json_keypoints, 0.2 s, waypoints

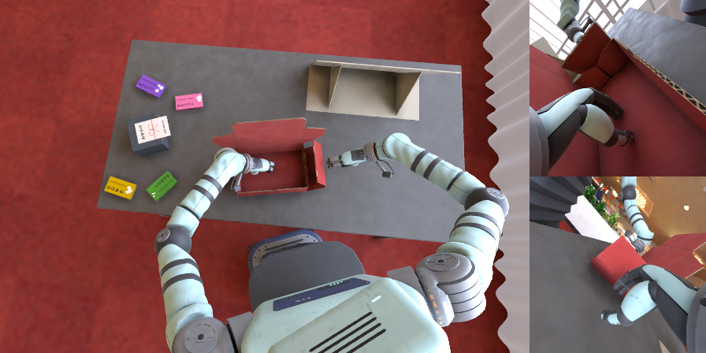R 393 -230 827, 6 34 -94, 18 92 35, 40, tips 12 13 104, 18 65 105, 3 65 105. L 450 26 796, 0 -1 -100, 3 100 -1, 32, tips 13 -17 105, 18 -63 106, 3 -62 106. Base. Camera 199 66 1886, 21 -4 -98, -27 -96 -2
{"right": {"points": [385.8, -271.0, 939.5, 387.9, -257.2, 816.7, 398.8, -202.4, 837.5], "thumb": [12.4, 13.3, 104.4], "index": [17.6, 65.5, 105.5], "middle": [3.3, 65.4, 105.1]}, "left": {"points": [449.2, 26.9, 915.7, 450.5, 52.2, 795.5, 448.8, -0.2, 795.9], "thumb": [12.6, -17.2, 104.7], "index": [18.0, -63.0, 106.0], "middle": [3.3, -61.5, 106.1]}, "base": [0.0, 0.0, 0.000]}

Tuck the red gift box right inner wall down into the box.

{"right": {"points": [388.9, -264.2, 920.8, 392.6, -244.1, 798.8, 403.3, -190.6, 822.5], "thumb": [12.6, 13.0, 104.4], "index": [17.5, 65.7, 105.5]}, "left": {"points": [449.0, 26.7, 913.2, 449.9, 50.7, 793.1, 448.3, 1.8, 793.3], "thumb": [12.6, -20.2, 104.7], "index": [17.6, -58.9, 105.7], "middle": [3.3, -64.4, 107.3]}, "base": [-0.1, 0.0, 0.000]}
